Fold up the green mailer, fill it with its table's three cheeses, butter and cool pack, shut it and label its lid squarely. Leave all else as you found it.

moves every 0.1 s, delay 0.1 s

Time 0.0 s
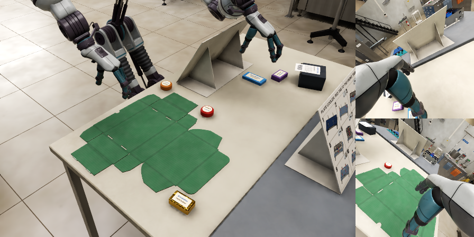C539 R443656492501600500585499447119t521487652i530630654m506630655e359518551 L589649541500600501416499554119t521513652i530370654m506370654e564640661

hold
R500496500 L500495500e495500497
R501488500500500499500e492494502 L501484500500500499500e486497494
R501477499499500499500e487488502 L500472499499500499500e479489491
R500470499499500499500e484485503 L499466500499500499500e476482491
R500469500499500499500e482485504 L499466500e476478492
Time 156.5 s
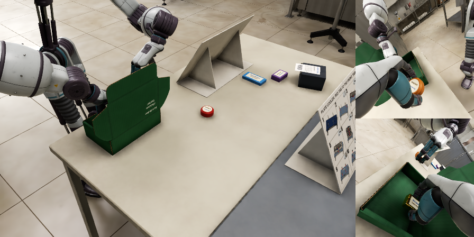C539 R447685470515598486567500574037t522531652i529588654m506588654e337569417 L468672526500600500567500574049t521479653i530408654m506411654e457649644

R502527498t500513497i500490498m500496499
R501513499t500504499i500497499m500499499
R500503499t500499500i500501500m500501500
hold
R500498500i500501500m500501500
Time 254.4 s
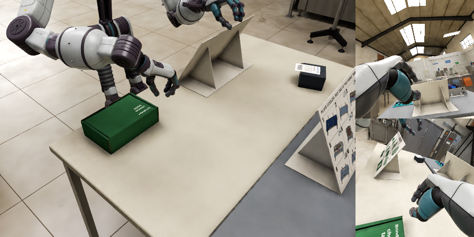C539 R492662495499599517596497527019t521538653i530577655m506577655e367618523 L564620557539551423443579524027t521466653i530418655m506418655e510667706

B505544492
B505543492
B505542493
B505542493
B505542493
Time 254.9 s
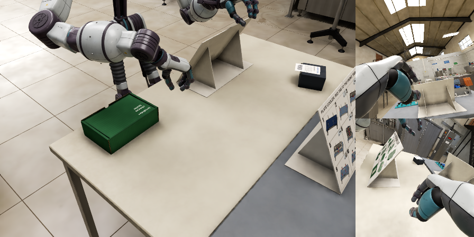C539 R506662505499599517597497524019t521538653i530577655m506577655e382618537 L580620566537551422444579526027t521466653i530418655m506418655e530667716

B505541492
B505540493
B505540493
B505539493
B505538493
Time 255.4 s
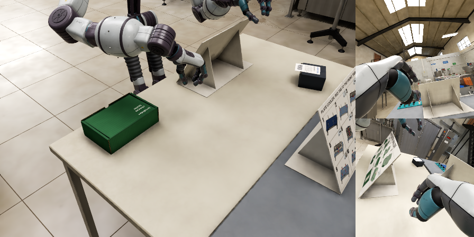C539 R518662513500599517598497522019t521538653i530577655m506577655e394618546 L593620572535551421445579527027t521466653i530418655m506418655e545667722

B504537494
B504537494
B504536494
B504534494
B504533494
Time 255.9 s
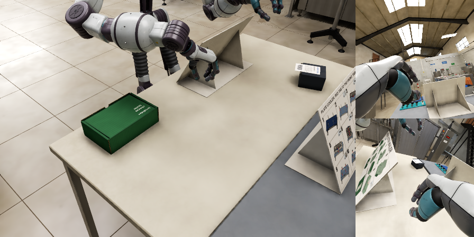C539 R531662521500599517598497520019t521538653i530577655m506577655e407618557 L607620578533551421445579528027t521466653i530418655m506418655e563667730

B504532494
B504530495
B503529495
B503528495
B503527495
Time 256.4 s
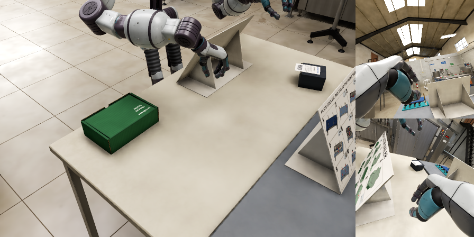C539 R542662528500599517598497518019t521538653i530577655m506577655e419618566 L619620583531551420446579529027t521466653i530418655m506418655e578667736

B503525496
B503523496
B503521496
B502520496
B502519497
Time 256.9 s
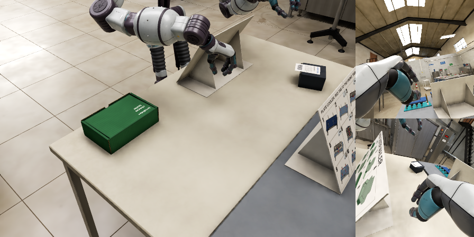C539 R550662533500599517599497516019t521538653i530577655m506577655e428618573 L628620587530551420446579530027t521466653i530418655m506418655e589667740

B502517497
B502515498
B501513498
B501511498
B501510498
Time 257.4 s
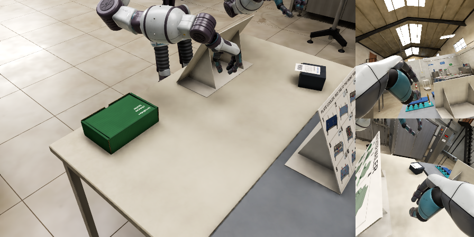C539 R556662536500599517599497515019t521538653i530577655m506577655e435618578 L635620589529551419447579531027t521466653i530418655m506418655e598667743

B501508498
B501506499
B501504499
B500503500
hold
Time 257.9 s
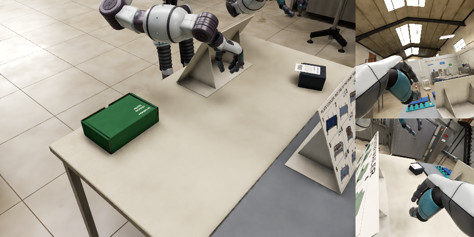C539 R558662537501599517599497515019t521538653i530577655m506577655e437618580 L637620590529551419447579531027t521466653i530418655m506418655e601667744

hold
hold
hold
hold
Le505497502
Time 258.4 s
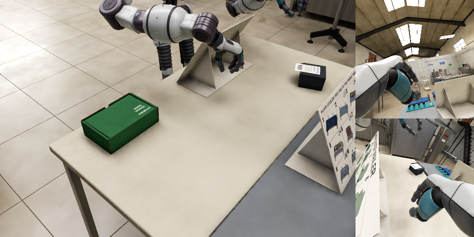C539 R558662537501599517599497515019t521538653i530577655m506577655e437618580 L637620590529551419447579531027t521466653i530418655m506418655e601667744

Le518490506
L500499500e530483510
Le535479511
Le536476510
Le536475510
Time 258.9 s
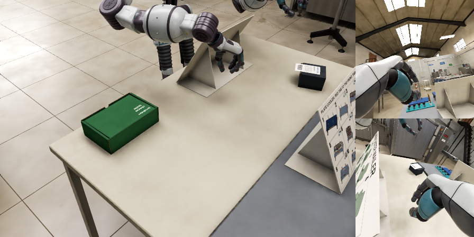C539 R558662537501599517599497515019t521538653i530577655m506577655e437618580 L637620590529551419447579531027t521466653i530418655m506418655e611661747

Le536473508
Le535472507
L500499500e534470505
Le533469504
Le529472503
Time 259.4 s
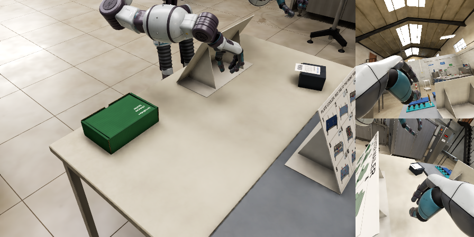C539 R558662537501599517599497515019t521538653i530577655m506577655e437618580 L637619590530551419447579530028t521466653i530418655m506418655e628648751

hold
hold
hold
hold
hold
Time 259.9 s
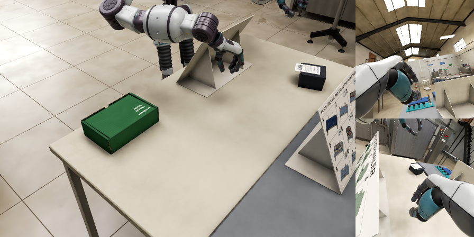C539 R558662537501599517599497515019t521538653i530577655m506577655e437618580 L637619590529551419447579531028t521466653i530418655m506418655e636641751

L509518513e499497520
L517536527e495496539
L522546535e491497547
L522545534e488498543
L522547530e486500536
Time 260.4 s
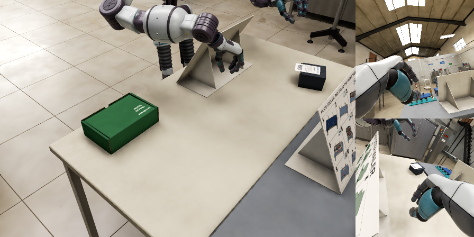C539 R558662537501599517599497515019t521538653i530577655m506577655e437618580 L644633601529551419447579531028t521466653i530418655m506418655e634640763

L521549523e484505527
L517552507e481516509
L512552490e478525489
L504549475e476531473
L497548467e475532465
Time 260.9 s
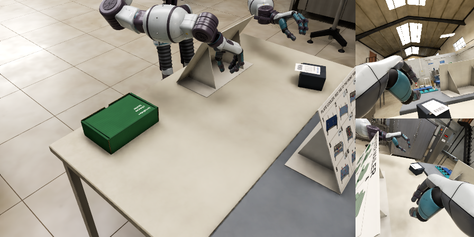C539 R558661537501599517599497515019t521538653i530577655m506577655e437617580 L652661603529551419447579530028t521466653i530418655m506418655e623648770

L491547464e475530461
L489542463e477526460
L489536468e481520465
L491530476e486514472
L495516487
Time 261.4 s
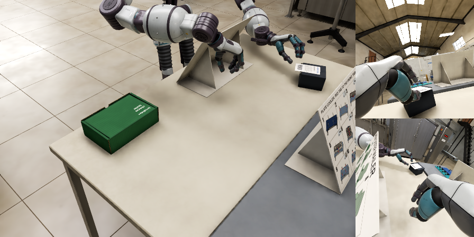C539 R558662537500599517599497515019t521538653i530577655m506577655e437618580 L647682586529551419447579531028t521466653i530418655m506418655e612660752

L499503495
hold
hold
L500500500
hold
L503502494
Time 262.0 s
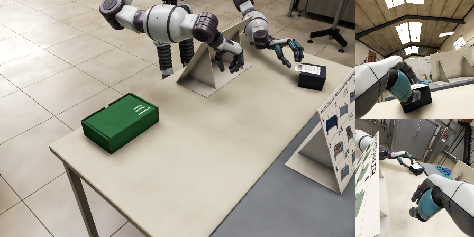C539 R558662537501599517599497515019t521538653i530577655m506577655e437618580 L646683585529551419447579530028t521466653i530418655m506418655e611661750

L508505485
L512506480500499501500t500496500i500504500m500504500
L511504482t500494499i500504499m500503499
L508502489t500498500i500502500
Lt500499500i500501500m500502500
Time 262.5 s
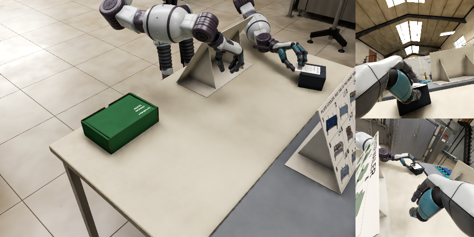C539 R558662537501599517599497515019t521538653i530577655m506577655e437618580 L650685578529551419446579530022t522463653i530421655m506420655e611661743

hold
L500501500
Lt500497500i500504500m500500499
Lt500495500i500505500
Li500506500
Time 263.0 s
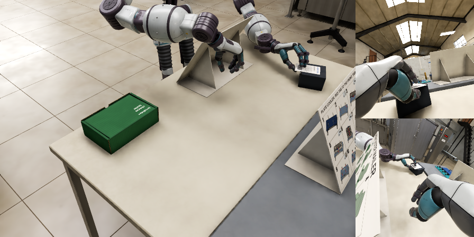C539 R558662537501599517599497515019t521538653i530577655m506577655e438618580 L651684577530551419446579530019t522462653i530423655m506421655e611661742

L500500500t500495500i500506500
Lt500496500i500506500m500500501
Lt500496500i500506500
L500498500t500496500i500505500
L499494500t500500499i500502499m500501499
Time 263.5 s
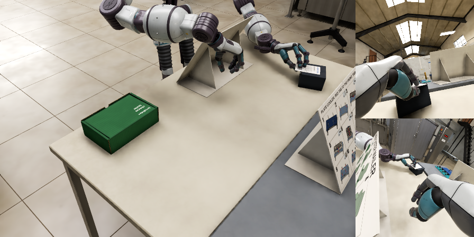C539 R558662537501599517599497515019t521538653i530577655m506577655e438618580 L651685577530551419446579530008t522455654i530432655m506420655e611661742

L497490501t500492497i500507497m500504498
L495487501t501484494i499511495m500507498
L494482503t502479492i499514494m500507498e506496506
L492476505t502487496i499510496m500503499
L493468507t502493498i500508497m500500499
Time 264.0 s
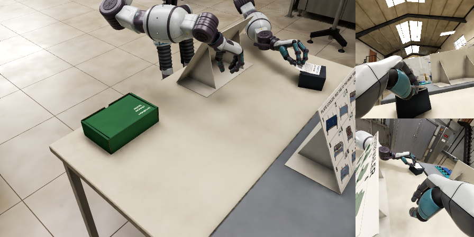C539 R558662537501599517599497515019t521538653i530577655m506577655e438618580 L649679578530551419446579530000t521449651i529435654m506426653e612661743

L496462508t503491497i500510496m500501499
L502459510e520485513
L508461514t503489496i500511495m500503499e524481516
L508471512
L504486507t503490497i499510496m500502500
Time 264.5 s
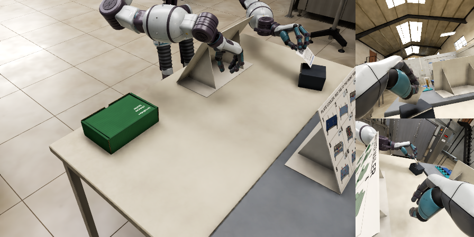C539 R558662537501599517599497515019t521538653i530577655m506577655e438617580 L650659584530551419446579530000t521449651i530435654m506425653e622653751

hold
L500500499500500499500
hold
L501500500
Li500511496m500503499
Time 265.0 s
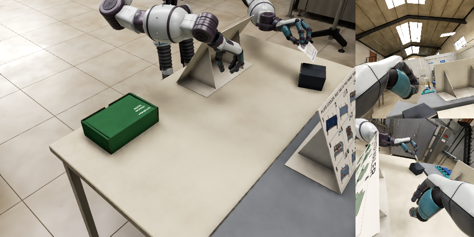C539 R558662537501599517599497515019t521538653i530577655m506577655e437618580 L650657584530551419446579530000t521449652i529435654m506426653e622653751

hold
L501500501
hold
hold
hold
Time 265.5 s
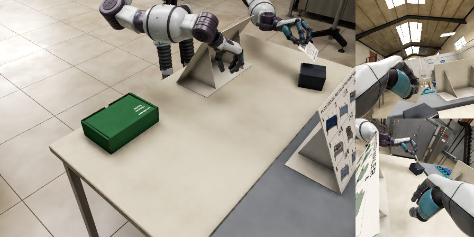C539 R558662537501599517599497515019t521538653i530577655m506577655e438618580 L651657585530551419446579530000t521449652i530436654m506426653e622653752

L508478504498502502500
L512456507497503504500e525478510
L501445509495505506500t504487496i499512496m501503499e527474512
L481454509495506508500e517482512
L463462507494506509500t504485494i499514494m500504498e506493509
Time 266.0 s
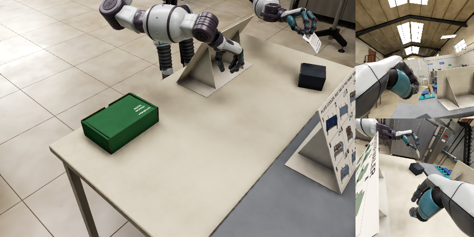C539 R558662537501599517599497515019t521538653i530577655m506577655e437617580 L653643587524549416444577529000t521449652i530436654m506426653e629646754

L454467504494506508500t504482493i500515493m500504498e499501504
L449472501494506508500t505481493e494506499
L449474498493506508500i499515493e491510494
L449476495493506508500t504482493m500504498e488513488
L449479490494506509500e485516482
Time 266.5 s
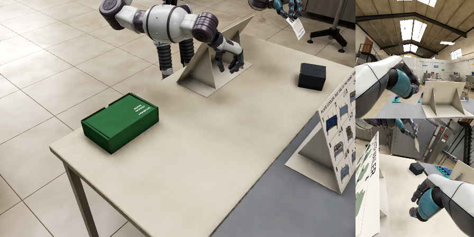C539 R558662537501599517599497515019t521538653i530577655m506577655e437618580 L627625589506542409434570528000t521449652i530436654m506427653e628648755

L449481483494506508500e482519473
L449484477495505507500t505485494i500515494m500503499e480520466
L450489472497503504500t505482493i500516493m500504498e478520459
L454489471t505488496i500512495m500502499e478517456
L471493480t504489496e486510470
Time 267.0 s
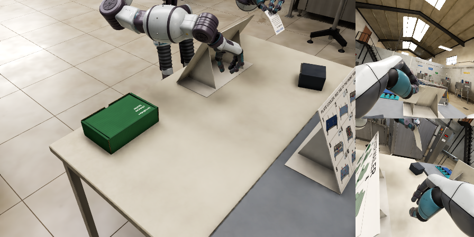C539 R558662537501599517599497515019t521538653i530577655m506577655e437618580 L600616579495535406429565528000t521449652i530436654m506427652e617658737

Le494504489
L500500500t504488496
Lt504488496
hold
B500499500
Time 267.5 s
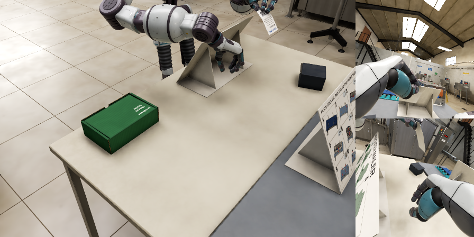C539 R558662537501599517599497515019t521538653i530577655m506577655e437618580 L595615576495535406429565528000t521449652i530436654m506427653e615659734

B500497500
B499494500
B499492500
B498490500
B498488501
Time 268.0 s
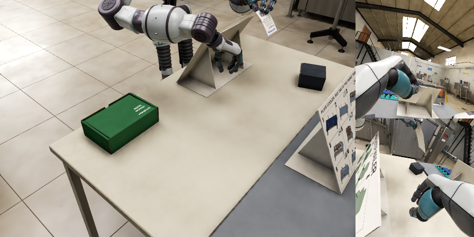C539 R556662536501599517599497515019t521538653i530577655m506577655e435618579 L593615575495535406429565528000t521449652i530436654m506427653e612659733

B498486501
B498484501
B498482500
B497480501
B497478501
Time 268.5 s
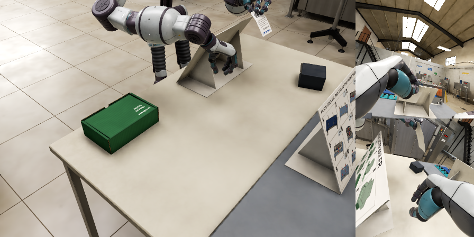C539 R550662533501599517599497515019t521538653i530577655m506577655e429618576 L587615572495535406429564528000t521449652i530436654m506427653e606659730

B496475501
B496473501
Lt505488496 B496472501
B496471501
L500500500 B496469501
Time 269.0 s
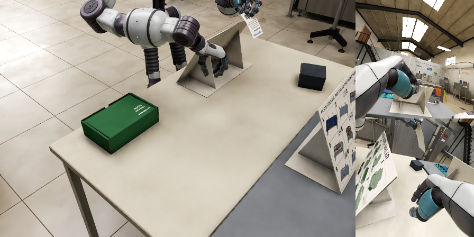C539 R538662528501599517599497516019t521538653i530577655m506577655e418618570 L575615567495535406429565528000t521449652i530436654m506427653e594659725

B495467501
B495466501
B495465501
B495463501
B495462501
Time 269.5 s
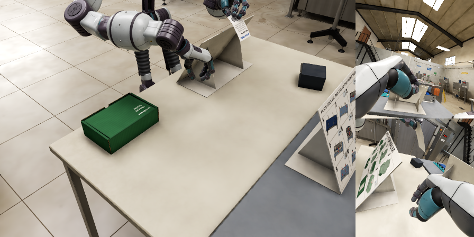C539 R522662520501599517599497516019t521538653i530577655m506577655e399618561 L559615559496535406429565527000t521449652i530436654m506427653e575659717

B495461502
B494460502
B494459502
B494459501
B494458501
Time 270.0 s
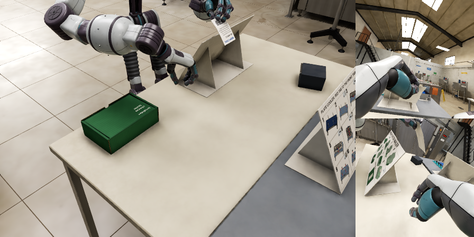C539 R506662513500599517599497516019t521538653i530577655m506577655e385618553 L543615552496535406428564527000t521449652i530436654m506427653e560659710

B494458501
B494457502
B494457502
B494457502
B494457501
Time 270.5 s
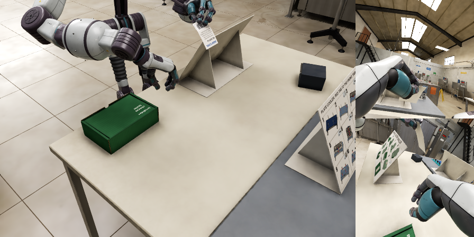C539 R487662503500599517599497517019t521538653i530577655m506577655e366618544 L523615543497535406428565526000t521449652i530436654m506427653e540659701

B494457501
B494458501
B494458502
B494458502
Lt506489496 B494459502
